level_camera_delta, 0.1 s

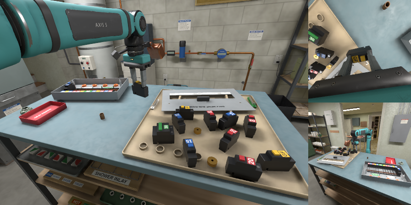R -78 221 576, 0 100 0, -78 1 62, 44. Base. Camera 1268, -3 49 87, 100 6 0

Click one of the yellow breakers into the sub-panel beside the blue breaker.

R442501536500509500490 B500500500
